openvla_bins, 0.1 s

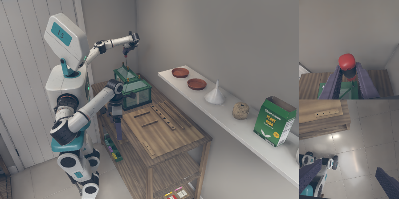R -161 154 1232, 0 83 56, 15 55 -82, 128. L -219 -440 2149, -40 26 88, 83 -32 47, 33. Base. Camera 1159, 0 -83 -56

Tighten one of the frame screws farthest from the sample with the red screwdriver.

128 128 128 128 128 128 255 128 130 129 128 128 128 0 128 128 128
